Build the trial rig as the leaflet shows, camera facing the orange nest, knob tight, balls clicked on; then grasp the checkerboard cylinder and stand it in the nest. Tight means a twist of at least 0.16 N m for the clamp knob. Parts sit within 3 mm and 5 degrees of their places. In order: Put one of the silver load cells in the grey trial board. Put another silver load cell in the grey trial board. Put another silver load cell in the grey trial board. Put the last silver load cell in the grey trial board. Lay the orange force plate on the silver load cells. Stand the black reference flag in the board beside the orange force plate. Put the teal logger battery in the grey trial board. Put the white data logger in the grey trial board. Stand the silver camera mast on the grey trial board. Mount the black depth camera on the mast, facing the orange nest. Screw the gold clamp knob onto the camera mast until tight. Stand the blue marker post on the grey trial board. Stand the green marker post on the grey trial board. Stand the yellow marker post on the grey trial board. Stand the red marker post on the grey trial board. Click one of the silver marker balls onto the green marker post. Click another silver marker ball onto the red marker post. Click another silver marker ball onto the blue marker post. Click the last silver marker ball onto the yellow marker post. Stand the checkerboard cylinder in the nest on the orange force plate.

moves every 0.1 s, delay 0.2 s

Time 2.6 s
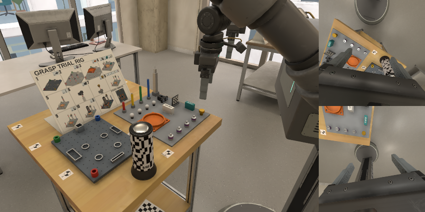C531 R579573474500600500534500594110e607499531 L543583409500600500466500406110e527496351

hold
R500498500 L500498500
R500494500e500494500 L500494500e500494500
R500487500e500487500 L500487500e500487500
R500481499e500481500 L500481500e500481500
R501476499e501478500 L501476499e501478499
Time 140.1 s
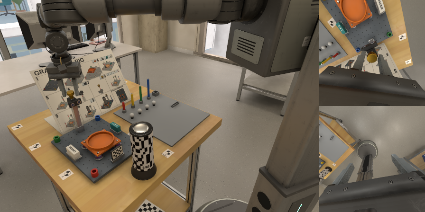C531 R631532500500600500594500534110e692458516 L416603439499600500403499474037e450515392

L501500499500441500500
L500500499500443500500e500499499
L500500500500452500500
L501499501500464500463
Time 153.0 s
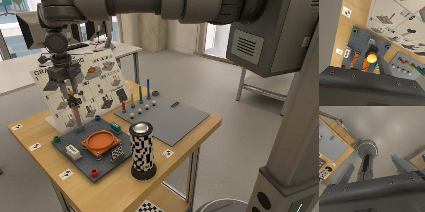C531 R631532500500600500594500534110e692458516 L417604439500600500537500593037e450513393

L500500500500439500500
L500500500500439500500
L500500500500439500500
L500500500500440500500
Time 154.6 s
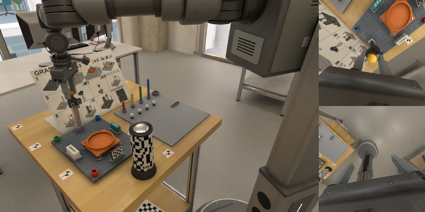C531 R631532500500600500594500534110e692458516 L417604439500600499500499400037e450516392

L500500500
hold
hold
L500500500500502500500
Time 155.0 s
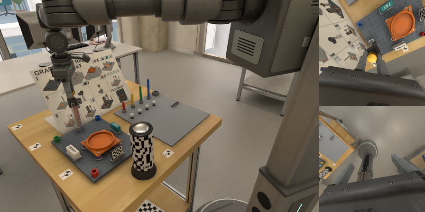C531 R631532500500600500594500534110e692458516 L416603439500600500511500401026e450517393

L500500500500512500500
L500500500500525500500
L500500500500542500500
L500501500500554500500
L500501500500559500500
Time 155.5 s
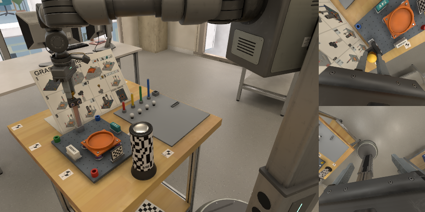C531 R631532500500600500594500534110e692458516 L416603439500600500493500400026e450517393

L500501500500560500500e499496500
L500501501500560500500
L500501501500560500500
L500501501500561500500
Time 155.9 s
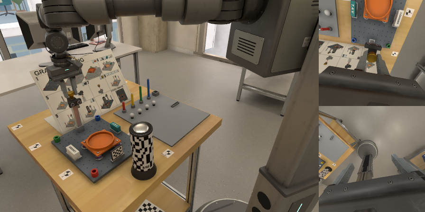C531 R631532500500600500594500534110e692458516 L416603439500600500416500446026e450515393

L500501501500561500500
L500501501500561500500
L500501501500560500500
L500501501500561500500e500494501
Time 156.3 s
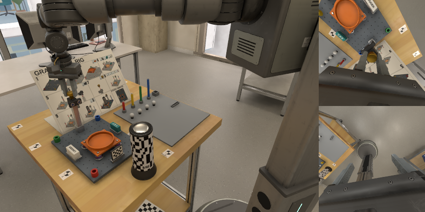C531 R631532500500600500594500534110e692458516 L417604439500600500405500530026e450515393

L500501501501560500500
L501501500501560500500
L501501500501560500500
L500501500500561500500
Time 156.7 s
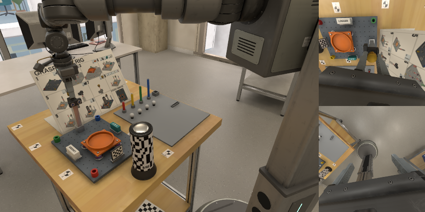C531 R631532500500600500594500534110e692458516 L417604439500600500453500588026e450514393

L500501501500561500500
L500501500501561500500
L500501500501561500500
L500501500501560500500e501496499
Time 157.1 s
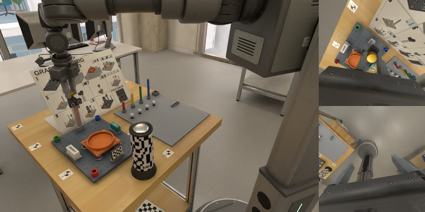C531 R631532500500600500594500534110e692458516 L417604439500600499548501588026e450513393

L500501500500559499500
L500501500500560499500
L501501500500560500500
L501501500500561500500
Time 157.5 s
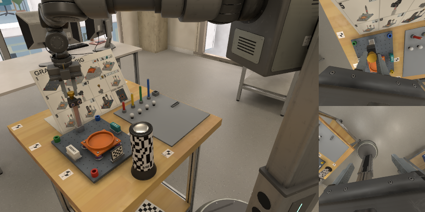C531 R631532500500600500594500534110e692457516 L417604439500600500598500519026e450512394

L500501500500559499500
L500501499500549499500e501496502
L500501500500534499500
L500501500500519499500
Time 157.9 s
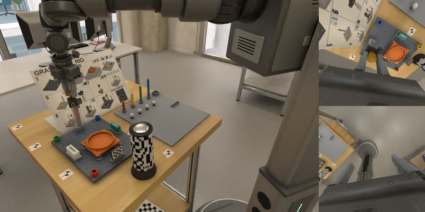C531 R631532500500600500594500534110e692457516 L417604439500600500584500446026e450512394

hold
hold
hold
L501501499500500500514
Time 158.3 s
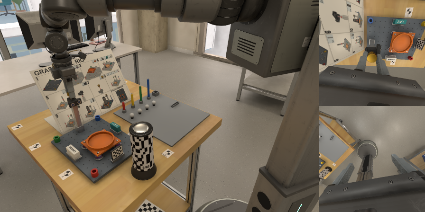C531 R631532500500600500594500534110e692458516 L417604439500600500562500421026e450511394

L501501500500500500511
L500501500
hold
hold
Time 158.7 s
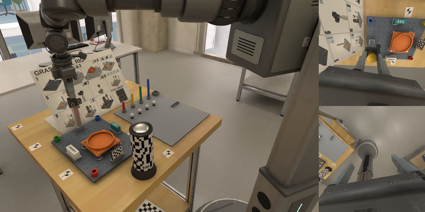C531 R631532500500600500594500534110e692458516 L417604439500600500562500421037e450511394

hold
L501499500500493500500
L501499500500481500500
L500500500500466500500
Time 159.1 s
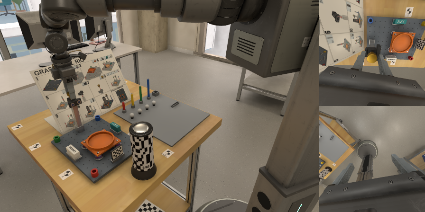C531 R631532500500600500594500534110e692458516 L417604439500600500562500422037e450511394

L500500500500452500500
L500500500500444500500
L500500500500440500500
L500500500500440500500
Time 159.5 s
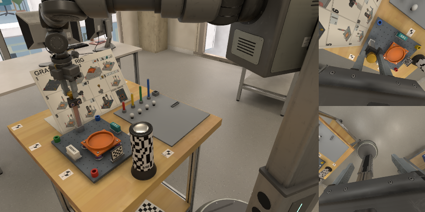C531 R631532500500600500594500534110e692458516 L417604439500600500597500477037e450512394

L501500500500440500500e501499499
L501499500500440500500
L500499501500440500500
L500500500500440500500
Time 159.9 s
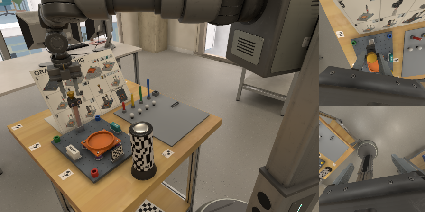C531 R631532500500600500594500534110e692458516 L417604439500600500580499560037e450513393

L500500500500440500500
L500500500500440500500
L500500500500440500500
L500500500500440500500
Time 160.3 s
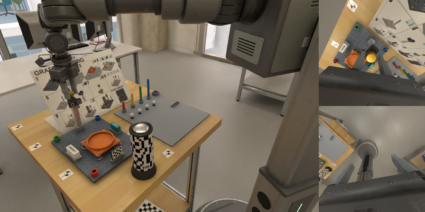C531 R631532500500600500594500534110e692458516 L417604439500600501515499599037e450514393

L500500500500440500500e500499502
L500500500500440500500
L500500501500440500500
L500500500500440499500
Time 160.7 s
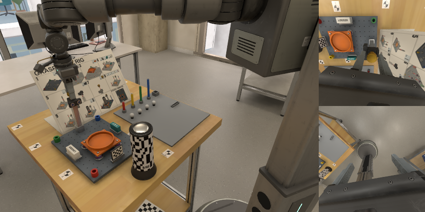C531 R631532500500600500594500534110e692457516 L417604439500600501426499567037e450514393

L500499500500439500500
L500500499500440500500
L500500499500440500500
L500500499500440499500
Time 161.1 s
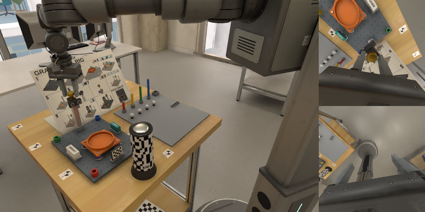C531 R631532500500600500594500534110e692457516 L416604439499600500400499497037e450515393

L500500500500440499500e500499501
L501500500500440500500
L501499500500439500500
L501499499500446500500
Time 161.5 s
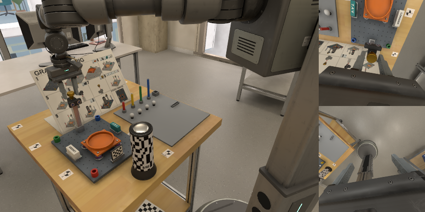C531 R631532500500600500594500534110e692457516 L416604439500600500438500421037e450516393

L500500499500457500500
L500500500500473500463
L500500500500488500500
hold
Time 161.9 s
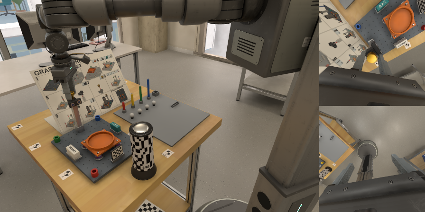C531 R631532500500600500594500534110e692458516 L416604439500600500505500400037e450517392

hold
L500500500500507500500
L500500500500518500500
L500500500500533500500
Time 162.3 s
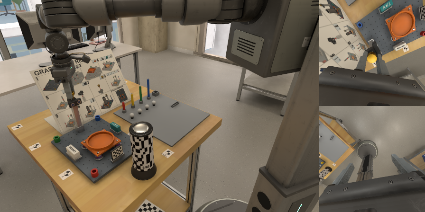C531 R631532500500600500594500534110e692458516 L416604439500600500509500400026e450517392

L500500500500548500500
L500500501500556500500e500494501
L500500501500559500500
L500500501500560500500
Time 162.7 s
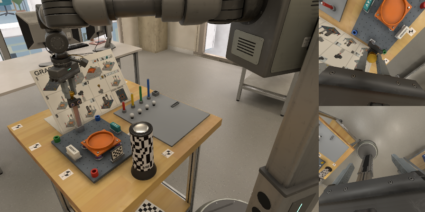C531 R631532500500600500594500534110e692458516 L416604439500600500456500410026e450517392

L500500501500560500500
L500500501500559500500
L500500501500560500500
L500500500500560500500
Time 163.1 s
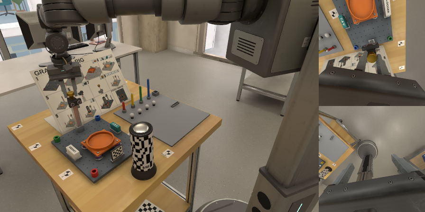C531 R631532500500600500594500534110e692458516 L416604439500600500403500476026e450516393

L500500500501560500500
L501500500501560500500
L501500501500560500500e500495500
L501500501500557500500
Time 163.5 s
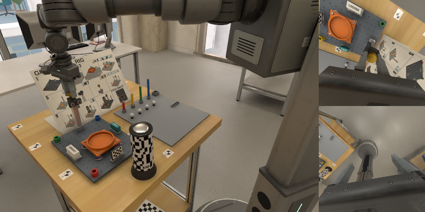C531 R631532500500600500594500534110e692458516 L417604439500600500426500567026e450515393

L500500501500551500500
L500500500501544500500
L501500500501538500500
L501500500501533500500
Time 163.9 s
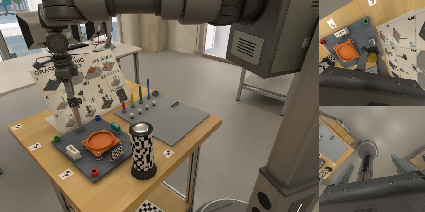C531 R631532500500600500594500534110e692458516 L417604439500600499485501599026e450514394

L500500500501528500500
L500500500500525500500
L500500500500522500500
L501500501500516500500
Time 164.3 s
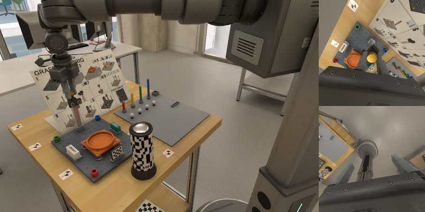C531 R631532500500600500594500534110e692458516 L417604439500600501529499596027e450514393

L500500501
hold
hold
L500500501500512500500
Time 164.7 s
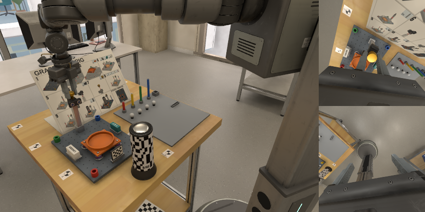C531 R631532500500600500594500534110e692458516 L417604439500600500544500590026e450514393

L500500501500523500500
L500500501500528500500e501496502
L500500501500526500500
L500500501500517500500
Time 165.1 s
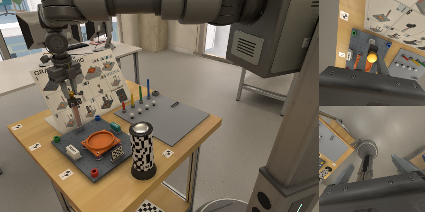C531 R631532500500600500594500534110e692458516 L417604439500600500561500579027e450514393

L501500501500508500500
hold
hold
L500500501501502500515
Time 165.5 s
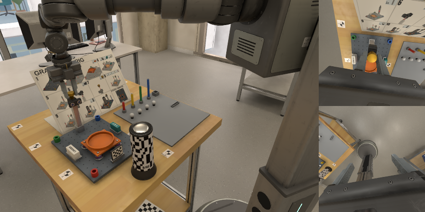C531 R631532500500600500594500534110e692458516 L417604439500600500575500567026e450513394

L500500501501502500513
L501500500500501500500
hold
L500500499
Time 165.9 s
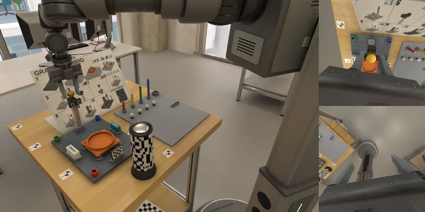C531 R631532500500600500594500534110e692458516 L417604440500600500576500565040e450513393

hold
hold
hold
L500492500
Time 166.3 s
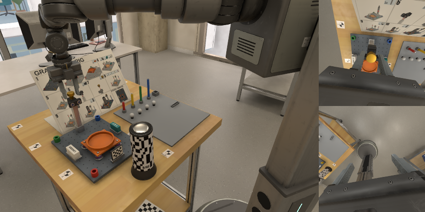C531 R631532500500600500594500534110e692458516 L417604439500600500576500565039e450513393

L501484501
L504480503
L508480507
L518485518500499500500
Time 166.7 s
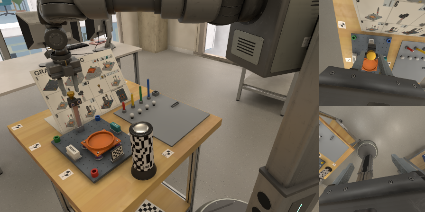C531 R631532500500600500594500534110e692458516 L417599440500600500575500566039e450512392

L527492529500499500495
L534500536500498500500
L537506539e500495527
L538509540500498500500
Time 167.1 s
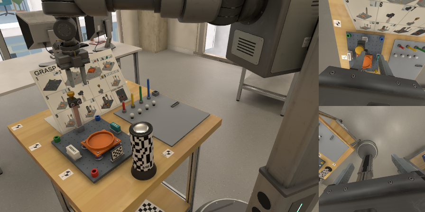C531 R631532500500600500594500534110e692458516 L426595448500600501575500566035e450510394

L538509539500498500500
L538509538500498499500
L538510539500498499500
L538510539500498499500
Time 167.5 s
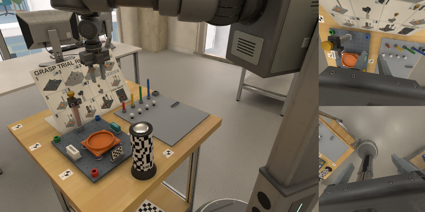C531 R631532500500600500594500534110e692458516 L442599465499600500573500569034e450509406

L538510540500498500500
L538510539500498500500
L538510539501498500500e512502541
L538510539501498500500
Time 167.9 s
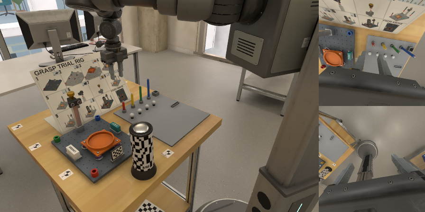C531 R631532500500600500594500534110e692458516 L458603481500600499570501571034e452510423

L537509538500498500500
L537510538500498500500
L537511538500498500500
L534513535
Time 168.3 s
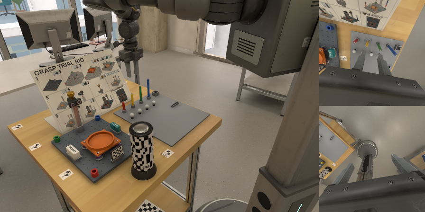C531 R631532500500600500594500534110e692458516 L474607497500600500568500573034e459512442

L529513530501499500500
L520514520501499500500
L512513511
L505509505
